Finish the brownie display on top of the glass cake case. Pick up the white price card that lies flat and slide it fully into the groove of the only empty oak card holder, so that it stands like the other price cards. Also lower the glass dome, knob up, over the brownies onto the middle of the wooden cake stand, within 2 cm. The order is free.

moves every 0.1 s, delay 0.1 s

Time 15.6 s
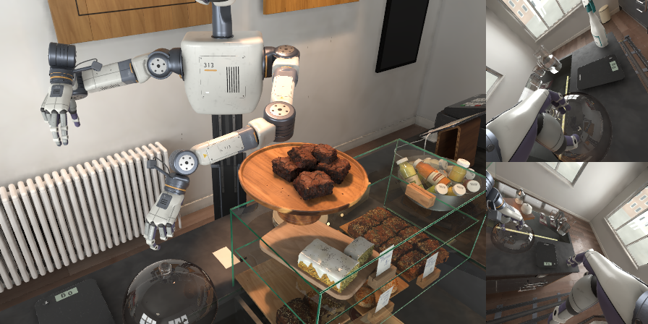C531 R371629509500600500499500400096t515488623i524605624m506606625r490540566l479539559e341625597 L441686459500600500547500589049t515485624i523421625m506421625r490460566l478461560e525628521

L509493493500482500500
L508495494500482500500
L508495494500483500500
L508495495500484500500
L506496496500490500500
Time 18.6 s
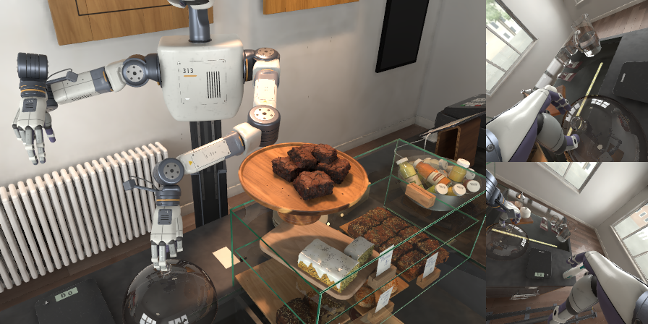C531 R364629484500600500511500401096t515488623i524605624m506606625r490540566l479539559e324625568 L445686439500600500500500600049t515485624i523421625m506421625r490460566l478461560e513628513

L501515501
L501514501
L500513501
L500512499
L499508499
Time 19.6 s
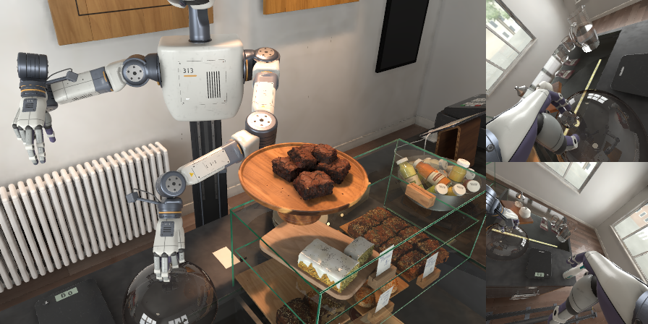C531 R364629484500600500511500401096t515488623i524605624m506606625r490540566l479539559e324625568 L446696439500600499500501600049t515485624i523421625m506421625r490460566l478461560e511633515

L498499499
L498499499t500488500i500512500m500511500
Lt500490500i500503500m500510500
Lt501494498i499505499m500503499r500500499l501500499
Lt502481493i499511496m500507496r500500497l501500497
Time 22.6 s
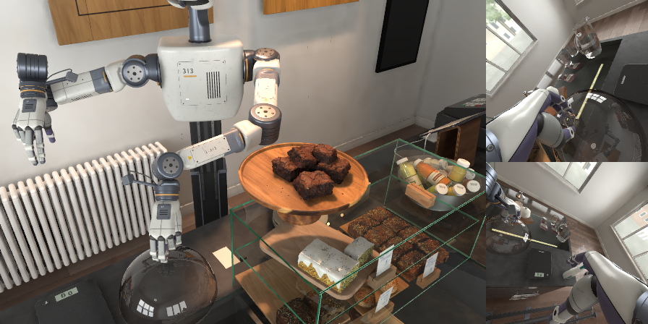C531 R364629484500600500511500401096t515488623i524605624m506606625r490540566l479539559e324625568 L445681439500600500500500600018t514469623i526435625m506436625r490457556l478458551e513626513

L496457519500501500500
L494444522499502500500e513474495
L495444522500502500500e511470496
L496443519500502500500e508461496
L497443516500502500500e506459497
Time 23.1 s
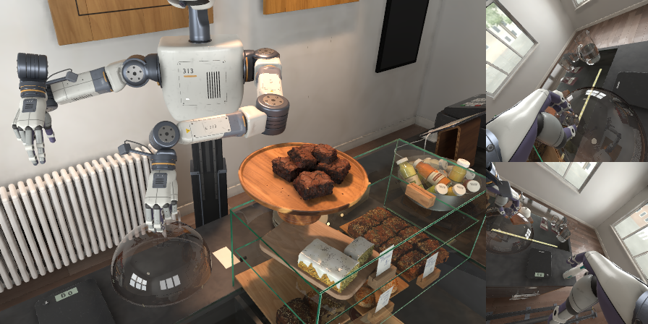C531 R364629484500600500511500401096t515488623i524605624m506606625r490540566l479539559e324625568 L443661447500600499502501600016t518468623i525435625m506438624r490457556l478458551e518618511

L499443513t504463481i495526490e503464499
L499443511500502500500e503470501
L501442510e502471502
L502441509500502500500e501469503
L503443507t500464481m500514492e499471504
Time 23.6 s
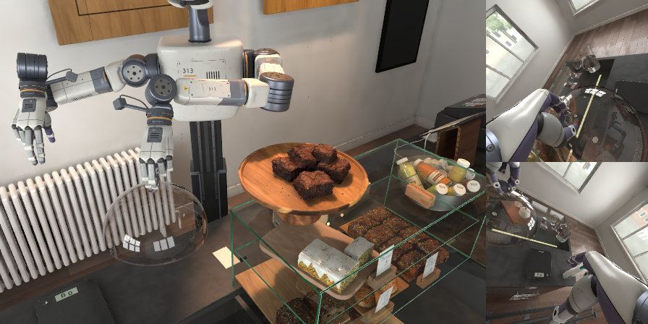C531 R364629484500600500511500401096t515488623i524605624m506606625r490540566l479539559e324625568 L443636452500600499505501600015t521467623i519434625m506441624r490457556l478458551e520600511

L504441505500502500500t497464482e498470505
L506442504500502500500e498470506
L508442503500502500500t496465482i501527489e500470508
L511443502500502500500e500470509
L514443501500502500500t495465482e500467511
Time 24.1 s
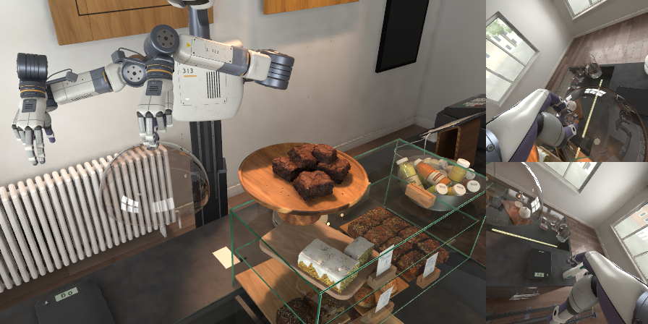C531 R364629484500600500511500401096t515488623i524605624m506606625r490540566l479539559e324625568 L445608455500600500508500600014t521466622i520434625m506440624r490457556l478458551e519586513

L518444500499502500500i497525490e504465513
L520446499499502501500e504468513
L525448498500503501500t506468485i495521492e505474513
L530451498500503500500t509470486i494522492m498517492e506480512
L537456497500502500500t511472488i494521492m498516492e510482511
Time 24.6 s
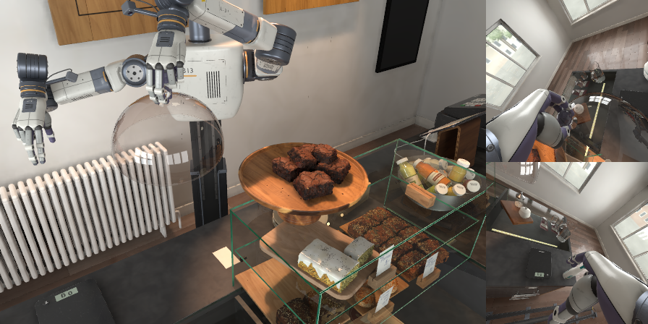C531 R364629484500600500511500401096t515488623i524605624m506606625r490540566l479539559e324625568 L456579454500600500513500599006t507462620i526439624m507441623r490457556l478458551e520570519

L542461497500502500500t512474489i495520493m498515492e514484510
L546469497500502500500t510476490i495518493m498512493e520489509
L550475499500503500500t508479493i496516495m498509495e526495508
L554483499t507483494i496515495m499507496e531499507
L555490499500502500500t506484495i497514496m499506497e533503506
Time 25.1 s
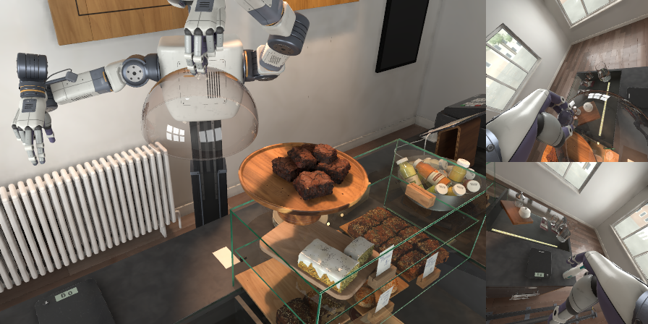C531 R364629484500600500511500401096t515488623i524605624m506606625r490540566l479539559e324625568 L479563452500600499517501598009t513464622i525438625m506443624r490457556l478458551e529564523

L555496500500502500500t505485495i497513496m500504497e536506506
L555501500500503500500t504486496m500503498e537509507
L554504501501502500500t504487496m500502499e535510509
L553506501501502500500t503485495i497514495m500503498e533512510
L553508501e532513510
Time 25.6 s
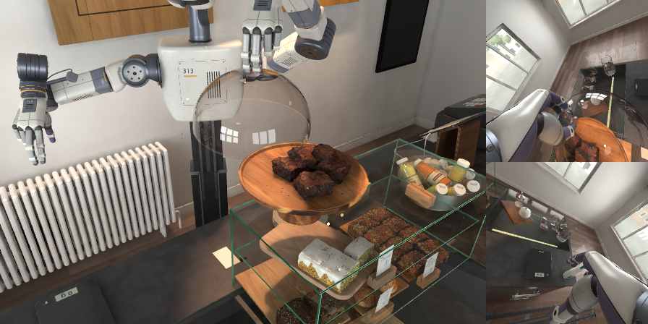C531 R364629484500600500511500401096t515488623i524605624m506606625r490540566l479539559e324625568 L507564451500600500521500598011t515466623i525438625m506443623r490457556l478458551e548567527

L552510501500502500500t503484494e531515510
L552512501t504480493i497516495m500504498e530515511
L549512501500502500500t504478491i497517494m500506497e526514511
L531506501t505477491e515508508
L511500501i496518493m500506497e504502503
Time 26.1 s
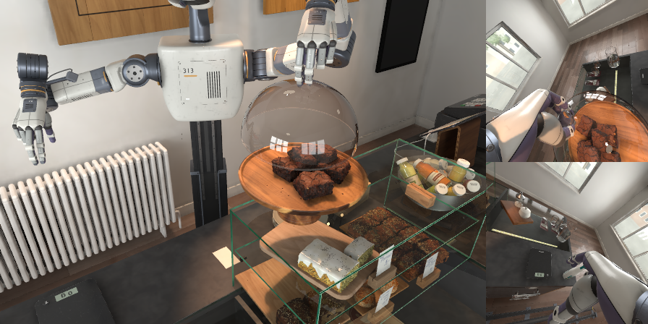C531 R364629484500600500511500401096t515488623i524605624m506606625r490540566l479539559e324625568 L531570451500600499523501597010t515465623i525438625m506443623r490457556l478458551e564575532

L498496501t504478492e498498500
Lt504480493i495517494m500506498e499499500
L496496502m500505498
Lt504482493i497515495m500503498
Lt504483494i498515495m500503498
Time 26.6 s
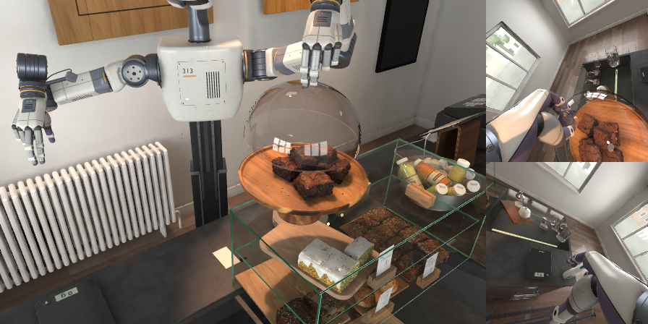C531 R363629484500600500511500401096t515488623i524605624m506606625r490540566l479539559e324625568 L534571451500600499524501597010t515466623i523438625m506444623r490457556l478458551e565576532

Lt503484495i498514496m500502499
L500498502t502483494i498515495
L499504505498500499500i497516495
L499511508495500499500t503484495i497515495
L500517509495500499500t503485495i497515495m500502499
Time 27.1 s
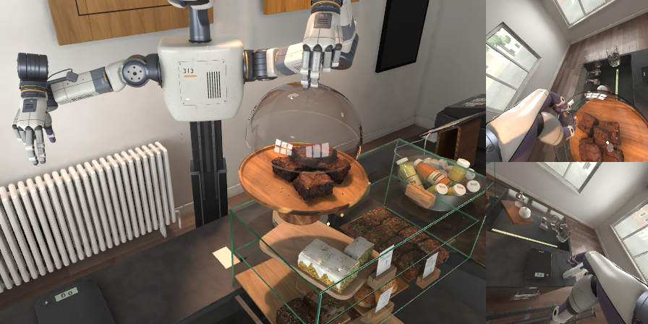C531 R364629484500600500511500401096t515488623i524605624m506606625r490540566l479539559e324625568 L534573452501600498524502597010t515466623i524438625m506443623r490457556l478458551e566577533

L501519508496500499500i498514495
L501521505
L500521502m500501499
L498522501
L498521501t503483494i497515495m500502499e508511504
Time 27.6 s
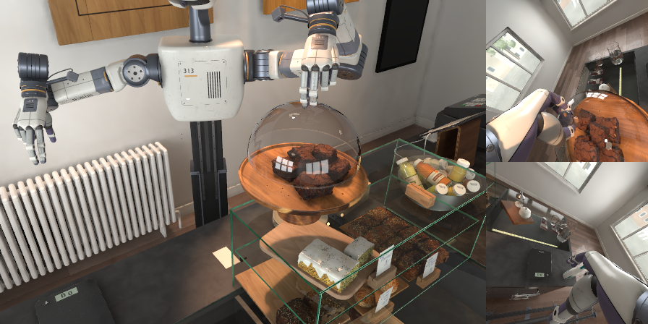C531 R364629484500600500511500401096t515488623i524605624m506606625r490540566l479539559e324625568 L535585453502600493524506597011t515466623i524438625m506443623r490457556l478458551e575586536

L498519501e507510504
L500515502t503482494m500503499e507508505
L500511502e505506504
L500507502
L499505501t503483494
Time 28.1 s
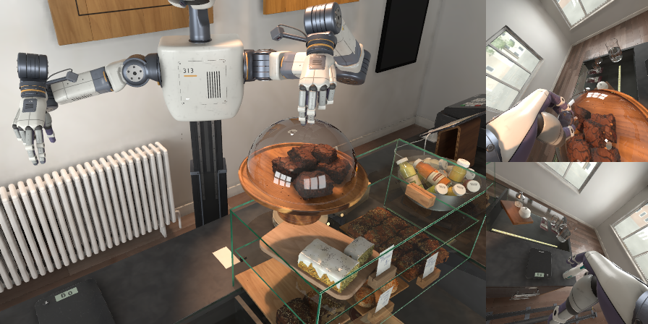C531 R364629484500600500511500401096t515488623i524605624m506606625r490540566l479539559e324625568 L535595453502600493524506597010t515466623i524438625m506443624r490457556l478458551e579591538

L499504501
L499502501t503484495m500502499
hold
hold
L500502500t501492498i499507498m500501500
Lt500499500i500500501m500500501
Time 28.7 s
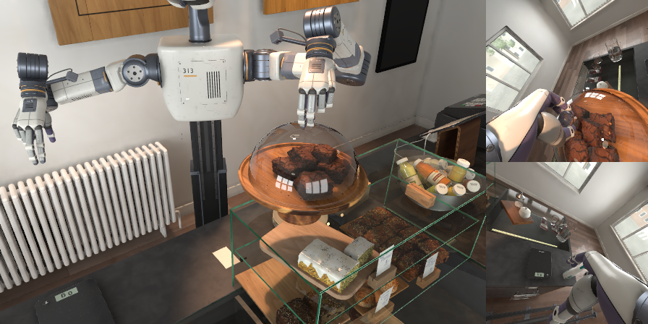C531 R364629484500600500511500401096t515488623i524605624m506606625r490540566l479539559e324625568 L535596454502600492524507597011t515467624i524439625m506443623r490457556l478458551e580593539

Lt500502500i500498500m500498500
Lt500504500i500496500m500495500
Lt500510500i500490499m500486500r500501502l500501501
Lt500515500i500485499m500479501r500503503l501503503
Lt500511500i500490500m501485501r500502506l500501504
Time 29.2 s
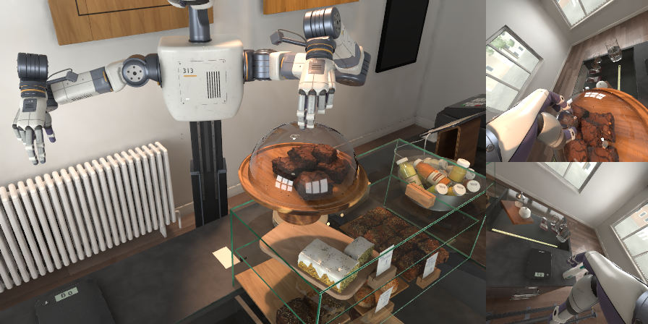C531 R364629484500600500511500401096t515488623i524605624m506606625r490540566l479539559e324625568 L535597454502600493524506597026t515474624i524431625m506434624r490458557l478459551e580593539

Lt500506500m501493501r500501504l500501503
Lr500500503l500499504
Lr500500502l501501504
Lr500500502l501501504
Lr500500502
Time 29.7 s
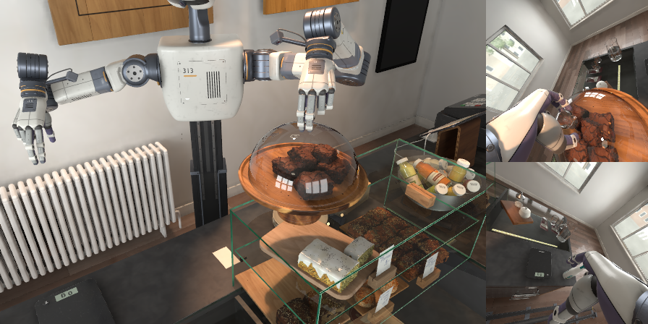C531 R364629484500600500511500401096t515488623i524605624m506606625r490540566l479539559e324625568 L535597454502600493524506597044t515483624i524423625m507423625r490460563l479460558e580593539

Lr500500502
Lr500500502
L500495500
L500486500
L500478500
L500475500
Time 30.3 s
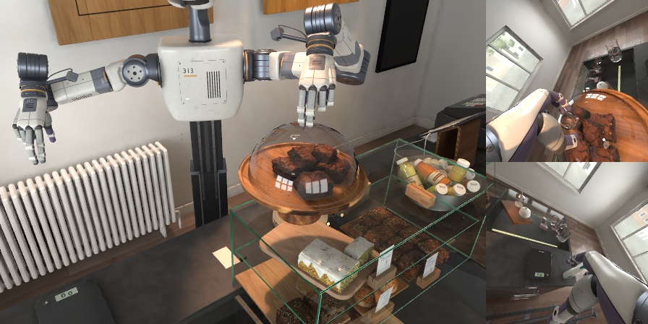C531 R364629484500600500511500401096t515488623i524605624m506606625r490540566l479539559e324625568 L535595454502600493524506597044t515483624i524423625m507423625r490460566l479461559e579592538

L499476504
L498477510
L498481517
L498485524
L498488528
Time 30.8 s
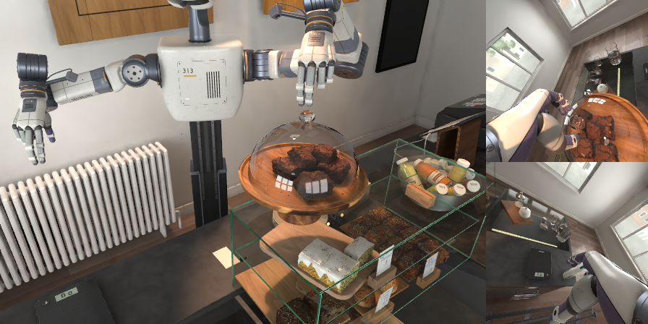C531 R364629484500600500511500401096t515488623i524605624m506606625r490540566l479539559e324625568 L534582458502600493524507597044t515483624i524423625m507423625r490460566l479461559e577586538

L497489529e510494513
L498491522
L499495511
hold
hold
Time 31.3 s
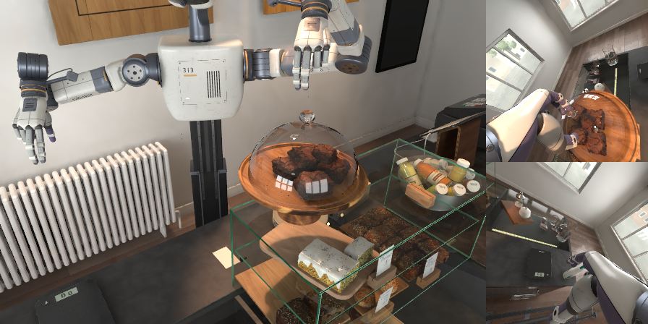C531 R364629484500600500511500401096t515488623i524605624m506606625r490540566l479539559e324625568 L533578469502600493524507597044t515483624i524423625m507423625r490460566l479461559e581584543

hold
hold
L500500501
B498504498
B493515492
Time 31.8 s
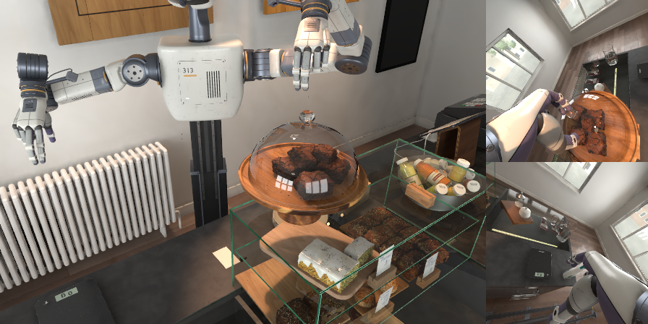C531 R364629484500600500511500401096t515488623i524605624m506606625r490540566l479539559e324625568 L533578469502600493524506597044t515483624i524423625m507423625r490460566l479461559e580584543

B485529484
B478540477
B475544475
B476540477
B482530483
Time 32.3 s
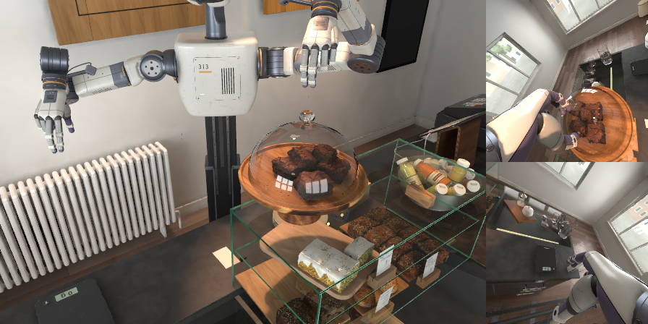C531 R372629503500600500504500400096t515488623i524605624m506606625r490540566l479539559e337625586 L540578475501600493531506595044t515483624i524423625m507423625r490460566l479461559e591584545

B491515491
hold
hold
hold
hold
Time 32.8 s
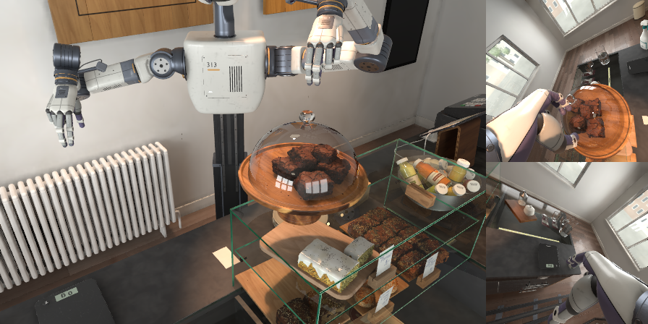C531 R374630508500600500501500400096t515488623i524605624m506606625r490540566l479539559e344625596 L541579476502600493533506594044t515483624i524423625m507423625r490460566l479461559e596584547

hold
hold
hold
hold
hold
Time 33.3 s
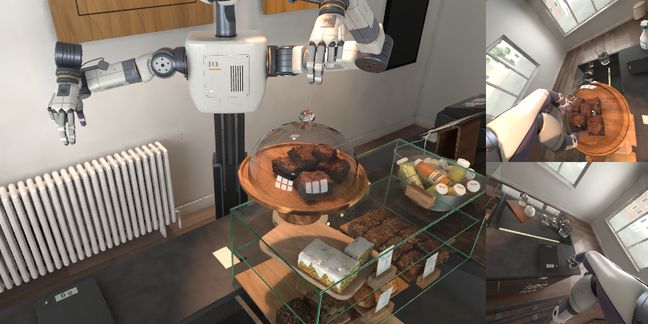C531 R376629509500600500501500400096t515488623i524605624m506606625r490540566l479539559e343625595 L543578478501600493533507594044t515483624i524423625m507423625r490460566l479461559e596584547

hold
Rt500508501i500492501m500492500 L483510509499508499500
Rt500512501m500488500 L466521518498515498500
Rt500508501i500493501m500489500 L455530521497519496500
Rt500505500i500495500m500495500 L456531519497519496500
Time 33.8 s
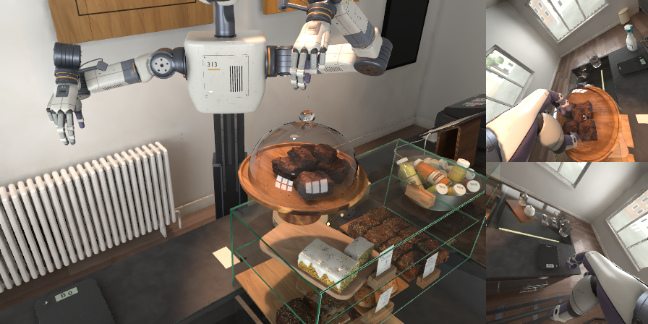C531 R375629509500600500501500400090t515495624i524599625m506600625r490540566l479539559e343625595 L535582481502600491542507590044t515483624i524423625m507423625r490460566l479461559e596586546

Rt500505501i500497500m500498500 L459535518496519495500
Rt501519501i499491501m500492500r500500497l500500498 L464537518496519494500e501515497
Rt500507501i500498500m500496500r500500499l501500500 L469540518496519494500
R504502500500501500500t500516500i500492501m500491500r500500498l500500498 L473541517495518494500
R514515496501505496500t499490499i500503499m501504500r500500501l500500501 L476543515494517493500
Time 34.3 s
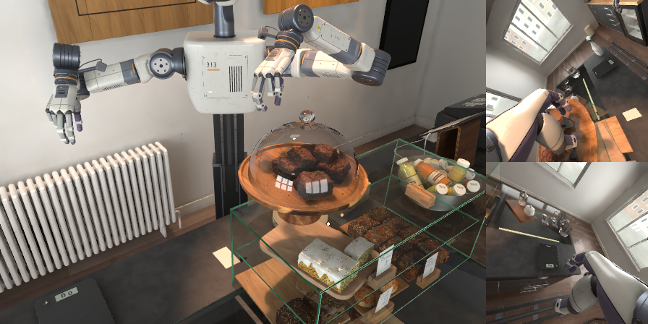C531 R375629508500600500501500400065t516510626i523590626m506589625r490540565l479539558e343625595 L514602490508598481573507568044t515483624i524423625m507423625r490460566l479461559e595594543

R526531491502509492500r500500501l500500501 L477546514494517492500
R532541489503511491500i500505499 L478546512494517492500
R533542489504512491500m500502500e502501490 L479547511494517492500
R534542490505512492500e506516482 L481548511493517492500
R535541490505512493500 L482549512493517492500
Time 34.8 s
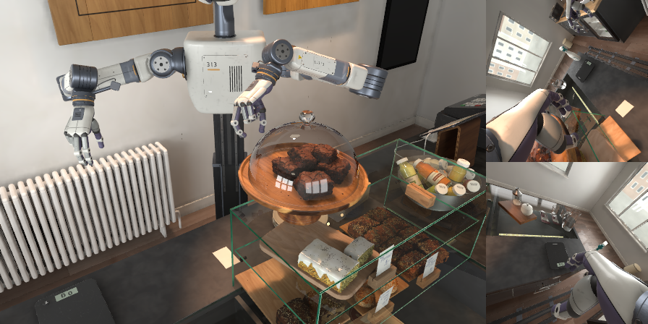C531 R389646504513599504485506401077t515501625i523593625m507593625r490540566l479539559e344624594 L503626497515593467590501543044t515483624i524423625m507423625r490460566l479461559e594604541

R537540490505512494500 L483549512493516492500
R539539489505512494500 L483549512493516491500e492519495
R539537489505511495500 L483549512493516491500e492517495
R539536490504511496500 L483549513492516492500
R540536490503511497500 L483550515492516492500
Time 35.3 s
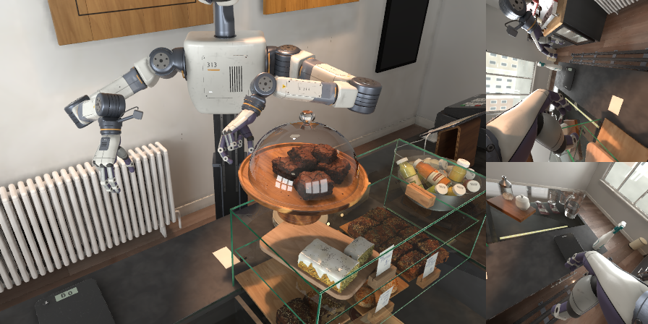C531 R409666499525596509466517408078t515501625i523593625m507593625r490540566l479539559e353643579 L494651502517586451598490516044t515483624i524423625m507423625r490460566l479461559e591615538

R540536491503510497500 L483549516492516492500
R541536491502509497500 L482550517492516492500
R541536491502509497500 L482549518491516492500
R540536492502509498500 L482549520491516491500
R540536492502509498500 L482548522491515491500
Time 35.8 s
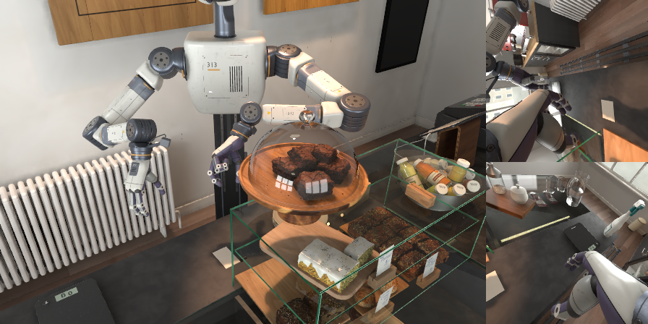C531 R428682495531595509453523415078t515500625i523593625m507593625r490540566l479539559e369660568 L486673509513576436597478493044t515483624i524423625m507423625r490460566l479461559e584628536

R540537493502509499500 L481547524491515491500
R540537494502509500500 L481546526490514491500e474527498
R540537495503509502500 L481546527489513490500
R541536496504509503500 L481544528489513489500
R544534498504510505500 L482541529489512489500
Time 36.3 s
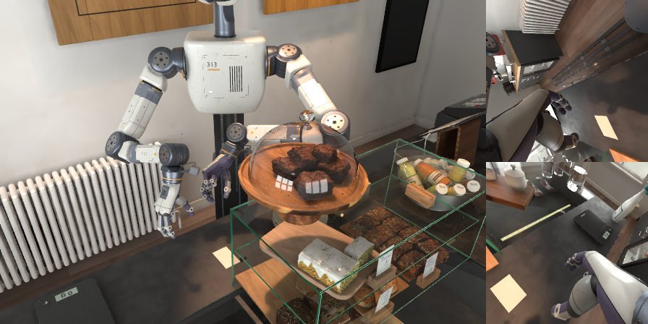C531 R448701491533594508440527425078t515500625i523593625m507593625r490540566l479539559e389671562 L476697521507561421588459475044t515483624i524423625m507423625r490460566l479461559e572643535

R546530500504511506500e551509484 L483538529489511488500
R550524504505512509500e557505482 L484537530489510487500
R551519505505512511500e562500482 L485534529489509486500e463530512
R546516499504509509500e558496484 L488530528489507486500e470536522
R539517491503506507500e549492486 L490528527489506485500e475540530
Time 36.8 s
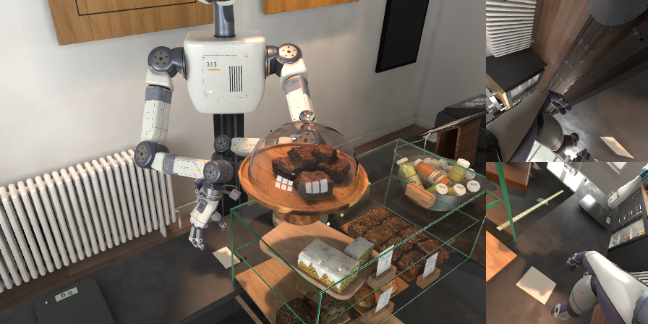C531 R474717492521597511422523442078t515500625i524593625m507593625r490540566l479539559e416676554 L466717536502542409568433471044t515483624i524423625m507423625r490460566l479461559e553658538

R528518483 L493524524490505484500e479538534
R520519479500501501500e526487486 L495521521491504483500e482533535
R511518482e513487486 L498519518491503483500e482527532
R506516490e505489489 L500517516491503482500e483522530
R502513496e500494493 L502514514491502482500e486520531
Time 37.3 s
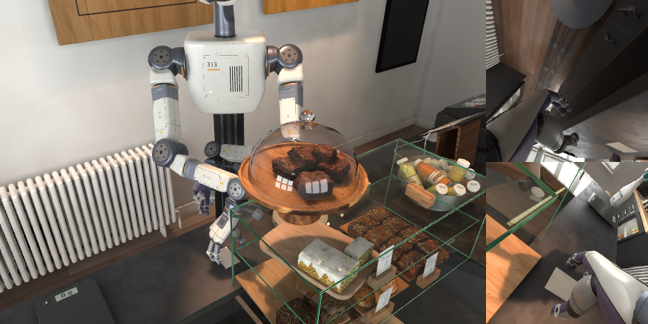C531 R486726484517598512419521445078t515500625i524593625m507593625r490540566l479539559e434670547 L464728547505524403543412481044t515483624i524423625m507423625r490460566l479461559e542675555

R500510499e499496496 L504512512492502482500e490519533
L507510510492501482500e493518533
R500504501 L508508507492501483500e494515531
Rm500501500 L508507505492501483500e495513530
L508505503492501484500e496511527
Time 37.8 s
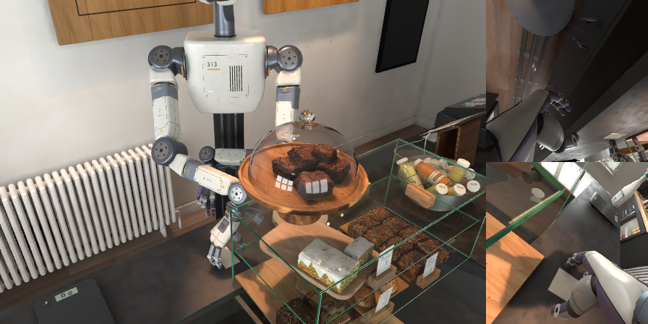C531 R486728483517598511419520445077t515500625i524593625m507593625r490540566l479539559e434668545 L467733552507507401513401494044t515483624i524423625m507423625r490460566l479461559e537685571

L506503502495501489500e498507518
Rm500502501
hold
hold
L500501499500500500500
hold
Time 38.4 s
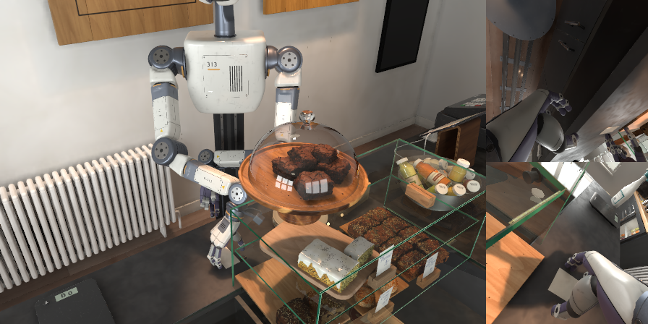C531 R486728483516598511419520445078t515500625i523593625m506593625r490540566l479539559e434668545 L469733553507500400500400500044t515483624i524423625m507423625r490460566l479461559e536688578

R504503504501498499500
R513503511501493499500m500503501e497499499
R519503518501488499500e495499498
R518503519501483499500
R515504519500481500500m500498501
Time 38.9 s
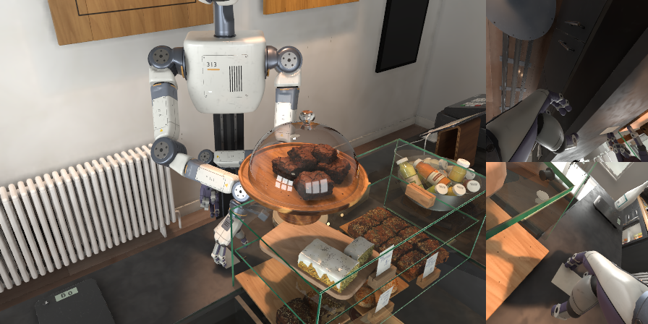C531 R490728487515598512424519438080t515500625i524593625m506596625r490540566l479539559e434667544 L469734553507500400500400500044t515483624i524423625m507423625r490460566l479461559e536688578

R513505519500480501500m500497501
R511505520499480501500m500496501
R510505521499480500500
R508505521499480500500m500496501 L500500500
R507505522499480500500m500496500
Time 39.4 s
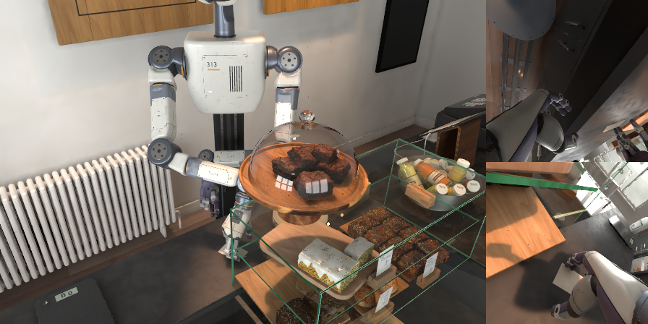C531 R496729496508599513448515416079t515500625i524593625m506596625r490540566l479539559e430669546 L469733553507500400500400500044t515483624i524423625m507423625r490460566l479461559e536688578

R506505522499480500500m500495500e484502502
R504505523499480500500e483501502
R502504522499481500500e482501502
R501504523499480500500e481501503
R499504523499480500500e479503506
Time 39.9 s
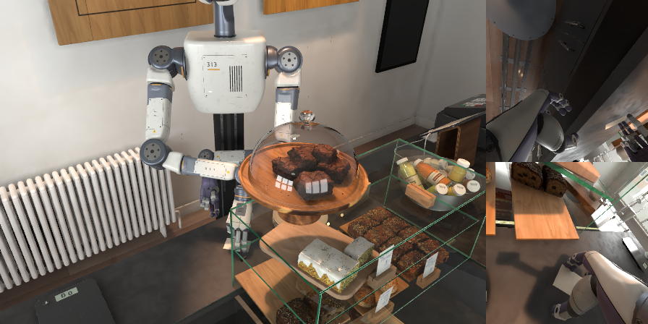C531 R498729506502599510479510403078t515500625i524593625m506592625r490540566l479539559e422670547 L469733553507500400500400500044t515483624i524423625m507423625r490460566l479461559e536688578

R497504524499480500500e478504508
R496504523499480500500m501499501
R494503522500480500500
R493503521501480500500
R492503520501480500500 L500500499
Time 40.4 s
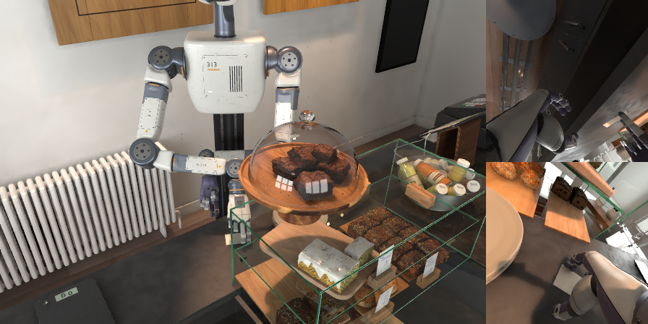C531 R497730516499600506513506401078t515500625i524593625m506593625r490540566l479539559e412670549 L469733553507500400500400500044t515483624i524423625m507423625r490460566l479461559e536688578

R490503520502480500500
R489503520502480500500m500498501
R487503519502479500500e475487498
R486503518502479500500e475485497
R485503517502480500500e476485497
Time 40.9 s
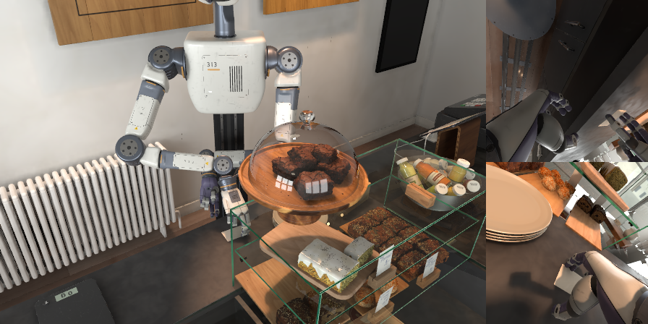C531 R493730525497600504547505412078t515500625i524593625m506594625r490540566l479539559e400666549 L469733553507500400500400500044t515483624i524423625m507423625r490460566l479461559e536688578

R484503517502480501500
R483503515502480501500
R481503514502480501500
R480503513502480501500m500497500
R480503511501480501500
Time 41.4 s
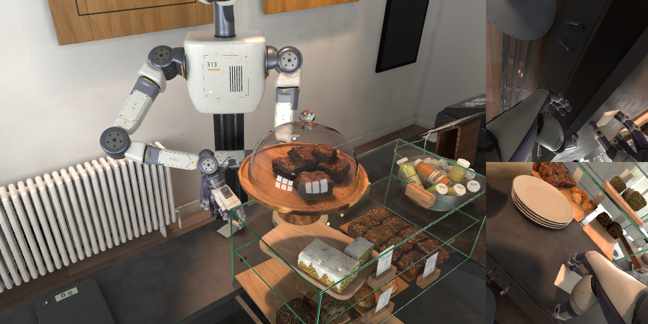C531 R485730532495600503574506433079t515500625i524593625m506594626r490540566l479539559e388658547 L469733553507500400500400500044t515483624i524423625m507423625r490460566l479461559e536688578

R484503509501484500500m500496500
hold
R496502502502498501500
Rm500498501
hold
